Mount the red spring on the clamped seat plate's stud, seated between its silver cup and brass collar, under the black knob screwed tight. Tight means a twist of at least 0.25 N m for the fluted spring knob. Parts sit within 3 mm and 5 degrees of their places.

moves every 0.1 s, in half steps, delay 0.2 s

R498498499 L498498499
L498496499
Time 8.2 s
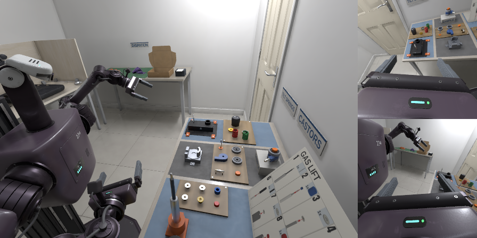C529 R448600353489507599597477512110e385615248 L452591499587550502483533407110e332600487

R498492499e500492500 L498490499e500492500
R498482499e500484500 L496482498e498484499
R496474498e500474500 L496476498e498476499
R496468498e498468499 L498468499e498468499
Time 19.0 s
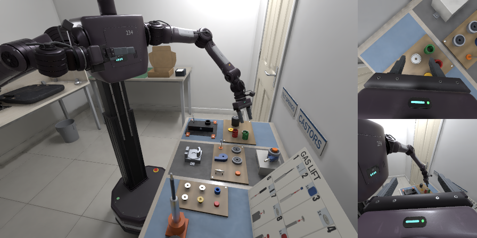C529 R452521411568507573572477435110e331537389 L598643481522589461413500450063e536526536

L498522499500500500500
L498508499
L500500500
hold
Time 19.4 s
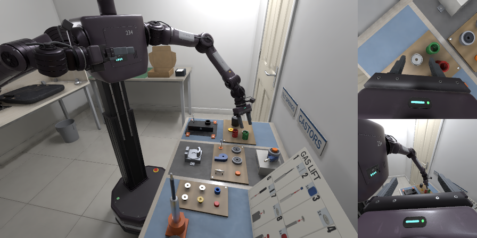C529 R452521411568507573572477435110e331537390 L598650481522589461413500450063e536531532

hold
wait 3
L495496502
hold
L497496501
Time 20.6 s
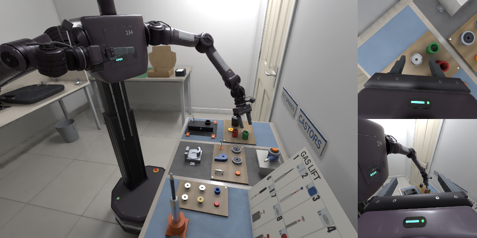C529 R452521411568507573572477435110e331537389 L598650481522589461414500450063e536532531

L500544500501500498460
L500526500501500498460
L498508499500500500460
hold
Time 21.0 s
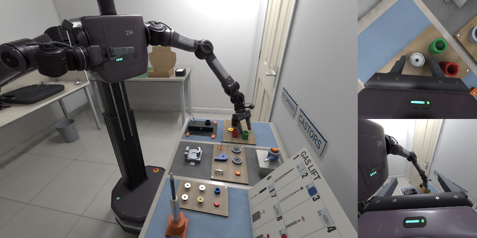C529 R452521411568507573572477435110e331537389 L598661481522590462413500450063e534541525

hold
hold
hold
L499498502500500500460
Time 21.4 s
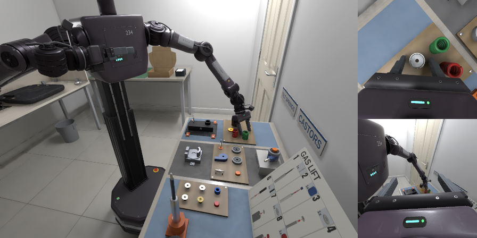C529 R452521411568507573572477435110e331537389 L598662481522590461413500450056e534541525

L497498501500500500460
L497498501500500500490
L497498501500500500490
L497498501501500498490
hold
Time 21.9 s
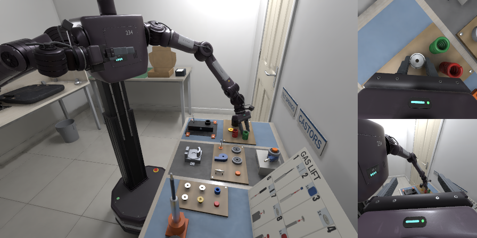C529 R452521411568507573572477435110e331537389 L598662481522590462413500450040e534541524

L498498499500500500500
hold
hold
L499498502
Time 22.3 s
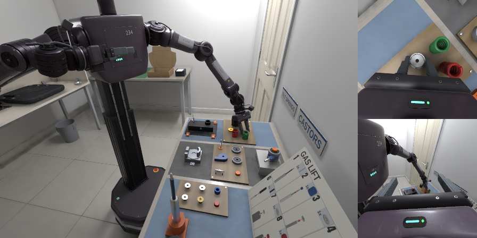C529 R452521411568507573572477435110e331537389 L598662481522590462413500450040e534541524

hold
hold
L497498501
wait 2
L497472501
L495446502500498500500
L474432510500488500500
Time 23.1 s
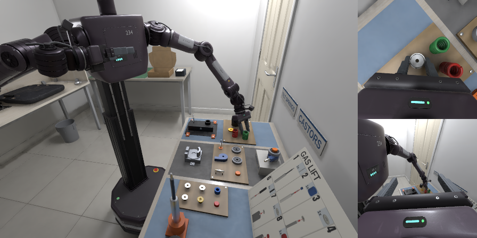C529 R452521411568507573572477435110e331537389 L598661481522590462413500450040e535539526

L448434518500478500500
L428448525500472500500
L418466527497468501500
L413476527497466501500
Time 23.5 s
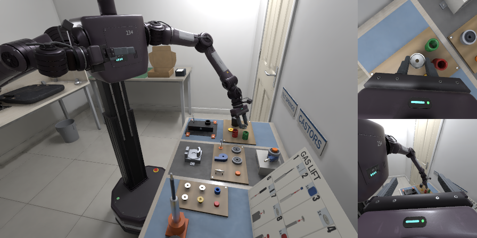C529 R452521411568507573573477435110e331537390 L591648484527590465420501440040e534526542

L415478528500464500500
L415478528500464500500
L413478529500466500500
L412478531500466500500
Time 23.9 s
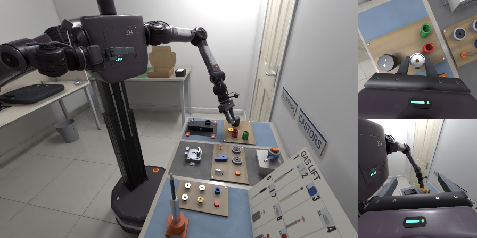C529 R452521411568507573573477435110e331537389 L573642490536589473439500421040e527521555

L414478532500464500500
L415480532500464500500
L414480530500464500500
L414478530499464502500
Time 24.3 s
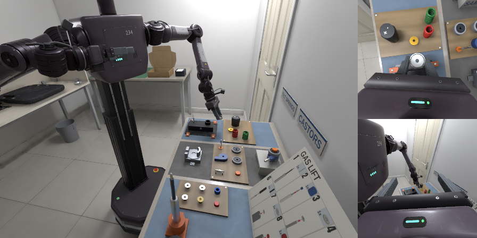C529 R452521411568507573573477435110e331536389 L554638496542589483462500408040e522518562

L414478532500466500500
L414478532500466500500
L416480530500466500500
L427484526500470500500
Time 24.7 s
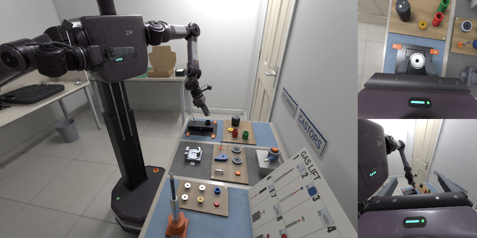C529 R452521411568507573573477435110e331536389 L533632504545589496491500400040e520516565

L440490521500476500500
L458502516500484500500
L473512512500490500500
L486518507
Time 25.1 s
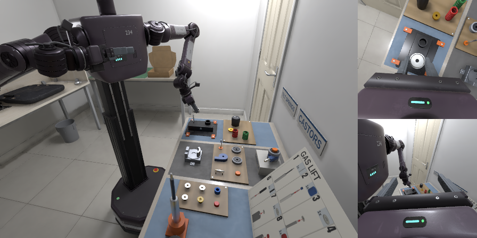C529 R451521411568507573572477435110e331536389 L520630508545589504509500400040e520518564

L492520503500498500500
L497514503
hold
L499500502
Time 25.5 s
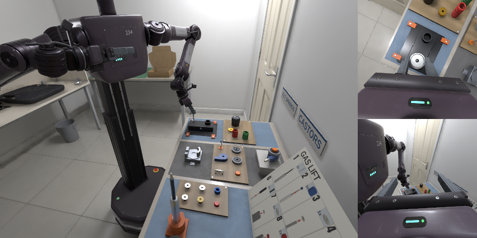C529 R452521411568507573572477435110e331536389 L518634509545589506513500401040e522521561

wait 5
L499500502
hold
hold
hold
L497506503
L497514503
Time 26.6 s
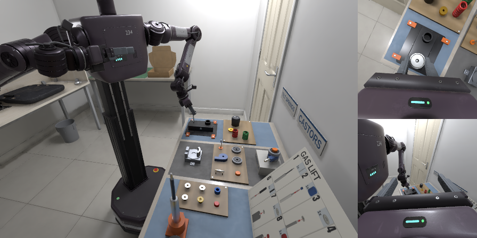C529 R452521411568507573572477435110e331536389 L518635509545589505513500401040e522521561

L498518504
L499520502
L497534501
L497548501
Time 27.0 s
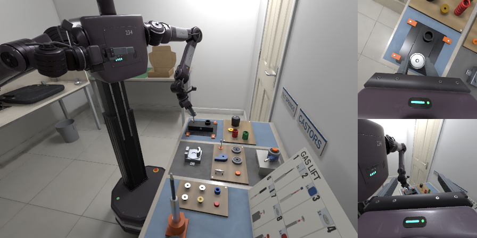C529 R452521411568507573572477435110e331536389 L518639509545589505513500401040e524523559

L497554501
L497552501
L499540502
L499526502
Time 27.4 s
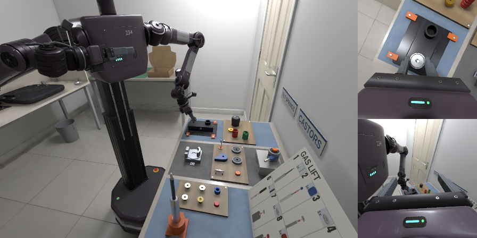C529 R452521411568507573572477435110e331536389 L518650509545589505512500401040e527531552

L497514501
L497504501
hold
hold
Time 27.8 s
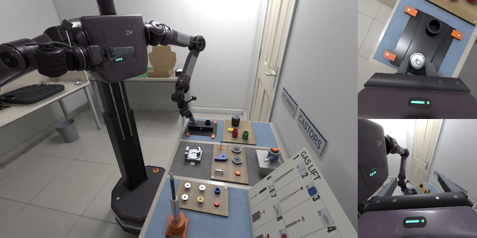C529 R451521411568507573572477435110e331536389 L518653509545589506513500401040e527534550

L499500502500500500500
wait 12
L499500502500500500515
hold
hold
hold
hold
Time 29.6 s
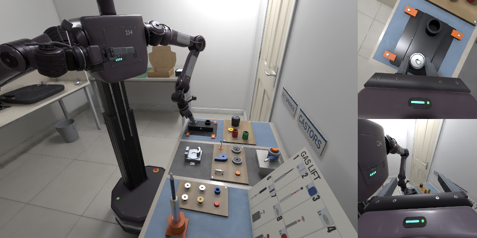C529 R452521411568507573572477435110e331536389 L518653509545589506513500401040e527534550

hold
L497486501
L497462501499500502500
L503436499
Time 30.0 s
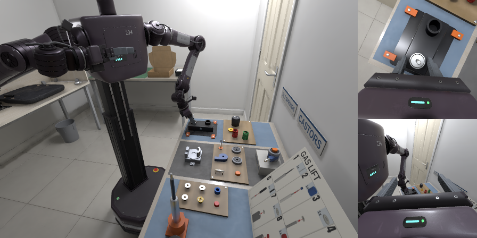C529 R452521411568507573572477435110e331536389 L518653509545589506513500401055e527533551

L514414493500504500500
L535422481500508500500
L566458464500514500500
L587488451500520500500
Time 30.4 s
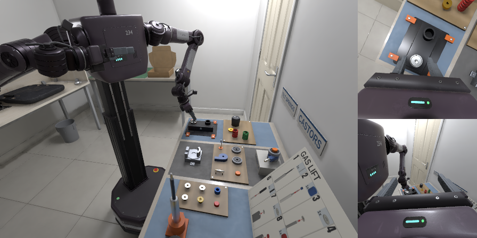C529 R452521411568507573572477435110e331536389 L520638507544590505510500401055e523522560

L596500447500520500500
L596502447500520500500
L594502446500520500500
L594502448500522500497
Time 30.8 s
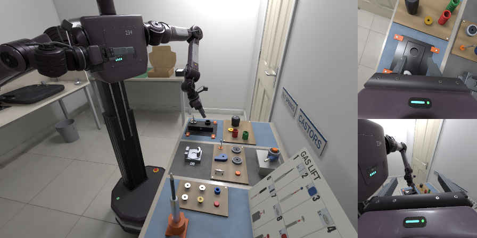C529 R452521411568507573572477435110e331536389 L540636497544590499497500400055e525522557

L594500448498522499497e520508465
L594500446498520499500e524506460
L592500447501520498500
L583506452501520498500
